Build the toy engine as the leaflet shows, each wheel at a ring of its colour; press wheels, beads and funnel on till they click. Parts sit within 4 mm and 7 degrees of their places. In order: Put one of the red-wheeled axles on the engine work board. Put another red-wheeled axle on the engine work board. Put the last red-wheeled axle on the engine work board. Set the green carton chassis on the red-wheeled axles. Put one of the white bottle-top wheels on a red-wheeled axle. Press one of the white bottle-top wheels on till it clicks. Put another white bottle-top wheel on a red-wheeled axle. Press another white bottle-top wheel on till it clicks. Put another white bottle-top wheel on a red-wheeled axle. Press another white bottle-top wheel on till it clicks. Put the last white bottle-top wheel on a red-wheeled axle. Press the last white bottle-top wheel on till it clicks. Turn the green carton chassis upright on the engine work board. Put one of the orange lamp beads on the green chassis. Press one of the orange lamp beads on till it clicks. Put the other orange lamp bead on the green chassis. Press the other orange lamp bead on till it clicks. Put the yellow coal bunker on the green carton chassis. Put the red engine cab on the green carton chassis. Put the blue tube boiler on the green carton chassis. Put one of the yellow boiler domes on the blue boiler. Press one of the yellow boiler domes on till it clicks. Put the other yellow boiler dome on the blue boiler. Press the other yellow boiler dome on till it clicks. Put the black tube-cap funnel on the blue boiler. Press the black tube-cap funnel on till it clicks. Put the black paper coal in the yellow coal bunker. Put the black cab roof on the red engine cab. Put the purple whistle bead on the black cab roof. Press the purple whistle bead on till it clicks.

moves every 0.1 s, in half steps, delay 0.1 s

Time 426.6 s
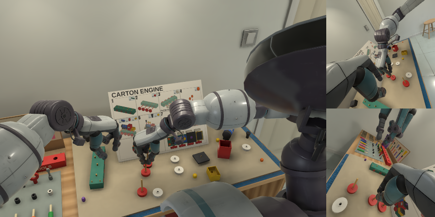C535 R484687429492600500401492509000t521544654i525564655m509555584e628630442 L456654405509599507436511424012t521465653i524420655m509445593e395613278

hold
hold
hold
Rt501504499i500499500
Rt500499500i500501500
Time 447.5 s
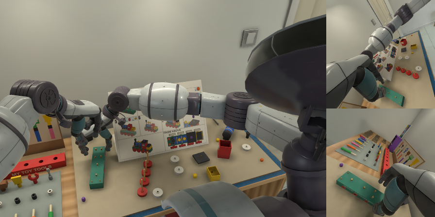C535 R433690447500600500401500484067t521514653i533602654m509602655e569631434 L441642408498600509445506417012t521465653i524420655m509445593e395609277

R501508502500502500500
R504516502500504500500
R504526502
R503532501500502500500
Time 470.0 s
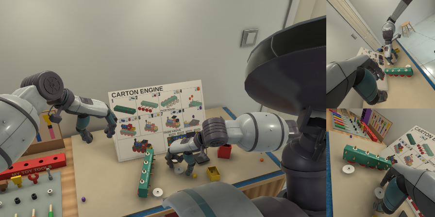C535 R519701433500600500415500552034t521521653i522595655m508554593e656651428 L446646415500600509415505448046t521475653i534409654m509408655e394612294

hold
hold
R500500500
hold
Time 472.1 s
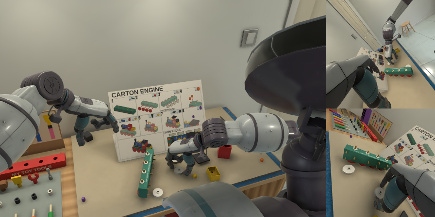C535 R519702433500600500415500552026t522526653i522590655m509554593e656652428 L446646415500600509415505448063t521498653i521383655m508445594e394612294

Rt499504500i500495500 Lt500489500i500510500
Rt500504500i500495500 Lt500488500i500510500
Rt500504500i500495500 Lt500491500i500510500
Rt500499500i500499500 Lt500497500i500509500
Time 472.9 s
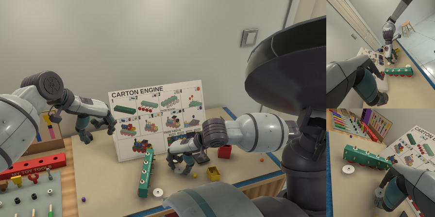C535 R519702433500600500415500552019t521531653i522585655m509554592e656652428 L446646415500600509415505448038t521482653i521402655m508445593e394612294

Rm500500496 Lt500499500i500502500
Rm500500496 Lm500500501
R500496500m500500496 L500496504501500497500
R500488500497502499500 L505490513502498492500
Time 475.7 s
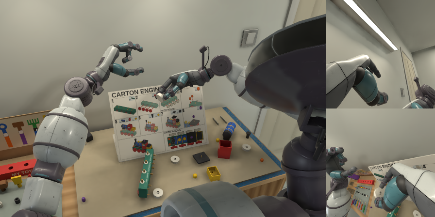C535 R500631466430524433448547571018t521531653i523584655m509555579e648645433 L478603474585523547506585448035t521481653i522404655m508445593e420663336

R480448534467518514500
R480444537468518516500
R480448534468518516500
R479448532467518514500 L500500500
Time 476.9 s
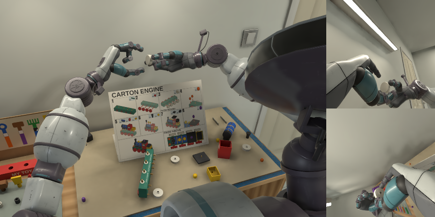C535 R491605482414476454452568556018t521531653i523584655m509555579e640645435 L478603474585523547506585448035t521481653i522404655m508445593e420663336

hold
L504502507501500497500
L509504511502502496500
L517508518501504497500
L523508519501504497500
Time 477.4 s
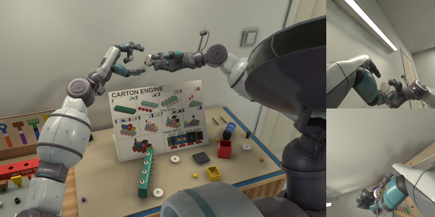C535 R491605482414476455452568556018t521531653i523584655m509555579e641645435 L479603475586521547507586449035t521481653i522404655m508445593e421665338

L525506516
L523506512
L516502507
L510502506
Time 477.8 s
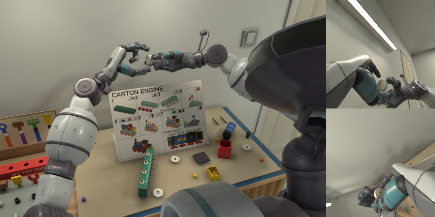C535 R491605482414476455452568556018t521531653i523584655m509555579e641645435 L484605479587520546507586449035t521481653i522404655m508445593e425666342

hold
hold
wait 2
Lt500497500i500504500
Lt500495500i500506500
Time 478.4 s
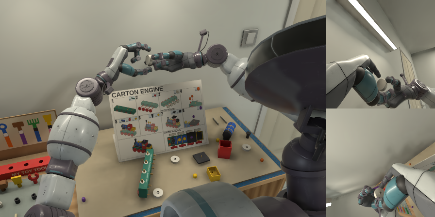C535 R491605482414476455452568556018t521531653i523584655m509555579e641645435 L485605479587520546507586449035t521480653i522405655m508445593e425667343

hold
Lt500496500i501506500
Lt500496500i501506500
Lt500496500i501506500
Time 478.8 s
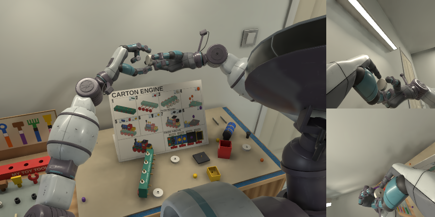C535 R491605482414476455452568556018t521531653i523584655m509555579e641645435 L485605479587520546507586449026t521475653i522412655m508445593e425667343

Lt500496500i500506500
Lt500496500i500506500
Lt500501500i501506500
Lt500498499i500502499
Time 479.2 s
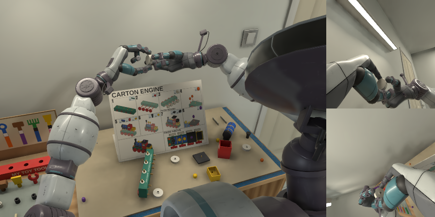C535 R491605482414476455452568556018t521531653i523584655m509555579e641645435 L485605479587520546507586449021t521473654i523417655m508445593e425667343

Lt500494499i501505499m500500498
Lt501491498i501507498m500501496
hold
Lt501492499m500500496
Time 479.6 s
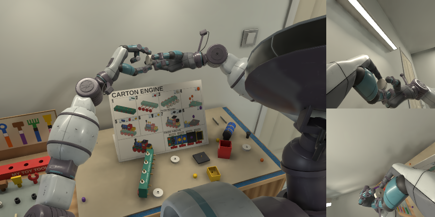C535 R491605482414476455452567556018t521531653i523584655m509555579e641645435 L485605479587520546507586449019t521472653i523418655m508446590e425667343

Lm500500496
Li501507498m500500496
Lm500500496
Rt500504499i500497499
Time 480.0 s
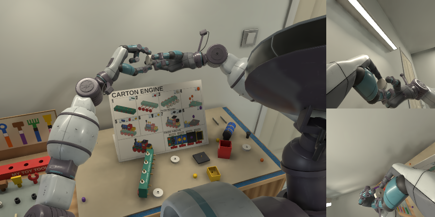C535 R491605482414476455452567556018t521531653i523584655m509555579e640645435 L485605479587520546507586449019t522472653i523418655m508446585e425667343

Rt500501500i500499500 Lm500500496
Rt500499500i500501500
Rt500499500 Lm500500496
Rt500499500i500501500
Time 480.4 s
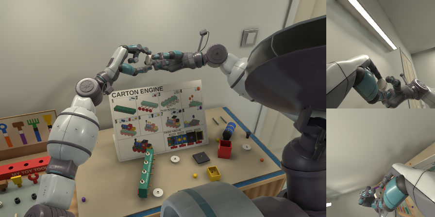C535 R491605482414476455452567556021t521529653i523586655m509555579e640645435 L485605479587520546507586449019t522472653i523418655m509446581e425667343

Rt500499500i500501500 Lm500499498
Rt500495500i499505500m500500501
Rt500492500i499508500m500499507
Ri499508500m500500507
Rm500500508
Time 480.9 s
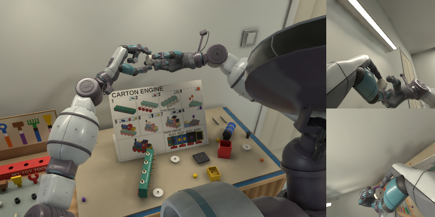C535 R491605482414476455452568556027t521525653i522590655m509554581e641645435 L485605479587520546507586449020t522472653i523418655m508445579e425667343

Rm500500507
Rm500500506
R504502502 L498502497
R510504506 L493504492499502503500
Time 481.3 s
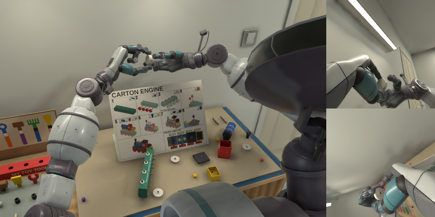C535 R491605482414476455452567556033t521521653i521595655m509554591e641645435 L485605479587520546507586449020t522472653i523418655m508445579e425667343

R523510508502498499500m500500501 L489514485498504508500
R535518505506498494500 L490526478496506518500e468472477
R545530495512496489500 L493542472494508526500
R553538479519494485500 L497552467494512533500
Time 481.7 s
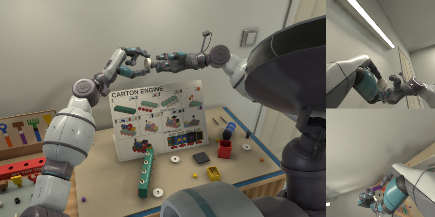C535 R495608483414479454453568557033t521521653i521595655m509554593e644646434 L483608476586526543500585448020t522472653i523418655m508445579e422664340

R555550467523492480500 L504560466493514536500
R557556458526492476500 L505562468493514536500
R554560453527492475500e565480481 L506564467491514537500e470458480
R553560452527490475500e563478481 L505564468491512537500e471454485
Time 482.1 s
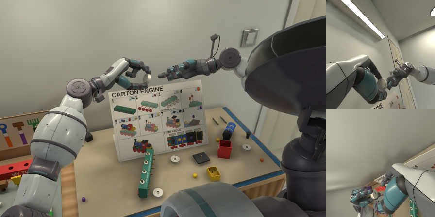C535 R506619477415498448459564565034t521521653i521595655m509554593e656645431 L483622469580549534475580445020t522472653i523418655m508445579e416658335

R553556452529490474500 L505562468491512537500e474458487
R553560452529490474500 L506564467491514537500e482464492
R552558454529490474500 L506564467494514538500e483466494
R551560453527490475500 L507564468494514538500
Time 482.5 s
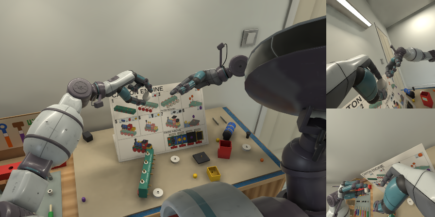C535 R519634465421528446467555577034t521521653i521595655m509554593e672639425 L484638460565572523448565445020t522472653i523418655m508445579e409648331

R552560450526490474500 L509566467491514537500
R552558450526490474500 L509562467491512537500
R551556453527490475500 L508566466491512537500
R545554454526490476500 L508564466493514536500e493474504
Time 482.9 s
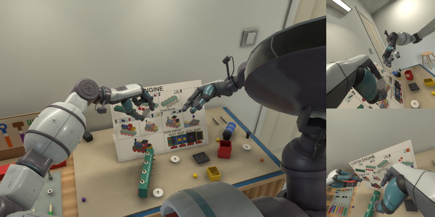C535 R531648455432552449471545585034t521521653i521595655m509554593e682636420 L485653453545588514428545448020t522472653i523418655m508445579e407643331

R537544463521492481500 L509566467493514536500e495474507
R526532474515494487500 L510564469491512537500
R514520485508496491500 L510568469491512537500
R506508494 L508566470494512533500
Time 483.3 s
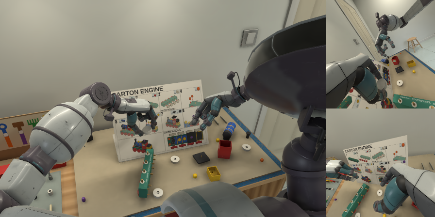C535 R538656448441566454472536589034t521521653i521595655m509554593e686635417 L485666446524597507415524452020t522472653i523418655m508445579e407640332

L507560475494510526500
L505548484496506518500
L502532492497504511500
L501516497
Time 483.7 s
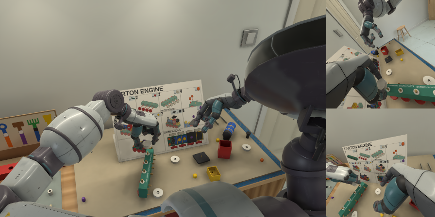C535 R538657447443568455472536589034t521521653i521595655m509554593e686634417 L486679441504600502409504458020t522472653i523418655m508445579e408640334

L502506499500500500500
hold
hold
hold
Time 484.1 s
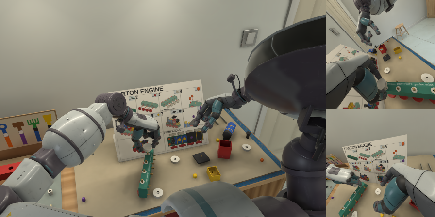C535 R538657447443568455472536589034t521521653i521595655m509554593e686634417 L486681440503600501409503459020t522472653i523418655m508445579e408640334

L501502502499500503500
L502504503498500504500
L502508503498500504500
L501512502t502492499i500507499m500499500
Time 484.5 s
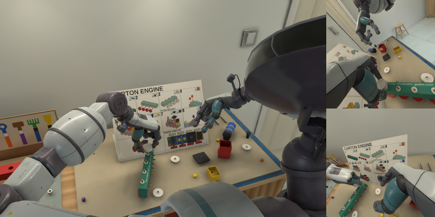C535 R538657447443568455472536589034t521521653i521595655m509554593e686634417 L486682441501600500409501459020t522472653i523418655m508445579e408640335

L500510500
L500504500
L500504500e498494501
L500510500
